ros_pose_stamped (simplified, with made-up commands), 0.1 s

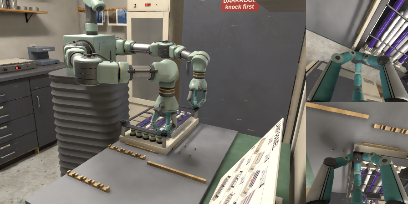R 520 -370 962, 0 1 -100, -81 59 1, 18, tips 0 -18 146, 20 11 146, -8 6 146. L 614 -18 963, -1 -1 -100, -75 -66 2, 15, tips 0 15 145, 9 12 137, -16 -6 145. Base. Camera 675 -1228 1359, -23 93 -30, 97 24 2
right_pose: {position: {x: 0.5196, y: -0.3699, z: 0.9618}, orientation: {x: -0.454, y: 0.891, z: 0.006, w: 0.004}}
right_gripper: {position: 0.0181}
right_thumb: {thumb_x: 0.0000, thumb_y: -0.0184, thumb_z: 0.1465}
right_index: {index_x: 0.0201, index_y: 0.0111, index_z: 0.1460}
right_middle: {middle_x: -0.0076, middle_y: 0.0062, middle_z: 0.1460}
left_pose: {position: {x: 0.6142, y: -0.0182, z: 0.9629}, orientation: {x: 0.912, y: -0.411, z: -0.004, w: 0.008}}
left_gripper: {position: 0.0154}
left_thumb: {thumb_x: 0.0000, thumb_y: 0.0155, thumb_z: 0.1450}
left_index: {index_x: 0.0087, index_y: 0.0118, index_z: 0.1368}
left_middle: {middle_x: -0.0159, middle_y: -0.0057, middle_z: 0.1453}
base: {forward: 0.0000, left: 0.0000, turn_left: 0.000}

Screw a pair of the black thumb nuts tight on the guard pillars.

right_pose: {position: {x: 0.5189, y: -0.3705, z: 0.9620}, orientation: {x: -0.318, y: 0.948, z: 0.005, w: 0.005}}
right_gripper: {position: 0.0006}
right_thumb: {thumb_x: 0.0000, thumb_y: 0.0082, thumb_z: 0.1305}
right_index: {index_x: -0.0097, index_y: -0.0054, index_z: 0.1255}
right_middle: {middle_x: 0.0183, middle_y: -0.0118, middle_z: 0.1220}
left_pose: {position: {x: 0.6179, y: -0.0144, z: 0.9624}, orientation: {x: 0.899, y: -0.439, z: -0.003, w: 0.003}}
left_gripper: {position: 0.0192}
left_thumb: {thumb_x: -0.0005, thumb_y: -0.0111, thumb_z: 0.1280}
left_index: {index_x: -0.0163, index_y: 0.0098, index_z: 0.1218}
left_middle: {middle_x: 0.0161, middle_y: 0.0158, middle_z: 0.1162}
